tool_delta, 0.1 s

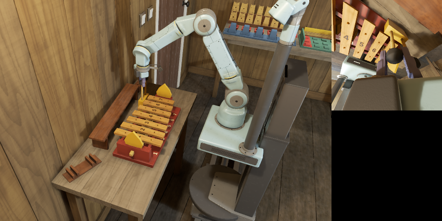R -82 767 1188, 0 100 0, -46 0 89, 30. Base. Camera 979, 3 62 78, 100 -5 0

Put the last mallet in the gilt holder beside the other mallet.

R500500500500500500492
